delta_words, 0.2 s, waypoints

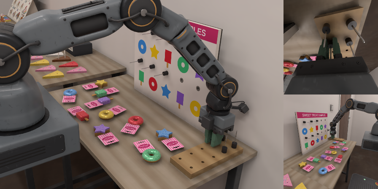R 237 536 802, -1 100 0, 57 0 -82, 15. Camera 571, 1 43 90, 100 -3 0

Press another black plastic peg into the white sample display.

R left 10 up 50 away 10 tipaway 3 tipright 8 close 15
